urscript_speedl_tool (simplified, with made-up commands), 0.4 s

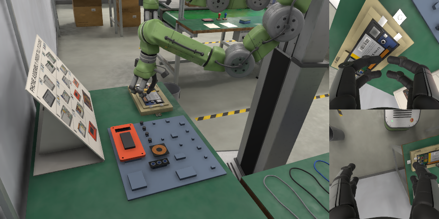R -51 324 1181, 0 100 0, 12 0 -99, 126, tips 18 -74 147, 18 74 147, -18 74 147, -18 -74 147. L -66 491 868, -14 99 8, -49 0 -87, 10, tips 18 13 131, 18 -13 131, -18 -13 130, -18 13 131. Camera 537, 2 54 84, 100 -5 0

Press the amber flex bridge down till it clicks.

right: speedl(in_tool([0.000, 0.000, 0.000, 0.00, 0.00, 0.00]), a=5)
right: rq_move(0)
right: set_thumb([0.000, 0.000, 0.000])
right: set_index([0.000, 0.000, 0.000])
right: set_middle([0.000, 0.000, 0.000])
right: set_ring([0.000, 0.000, 0.000])
left: speedl(in_tool([0.016, 0.001, 0.005, 0.09, 0.08, 0.67]), a=5)
left: rq_move(235)
left: set_thumb([0.000, 0.000, 0.000])
left: set_index([0.000, 0.000, 0.000])
left: set_middle([0.000, 0.000, 0.000])
left: set_ring([0.000, 0.000, 0.000])
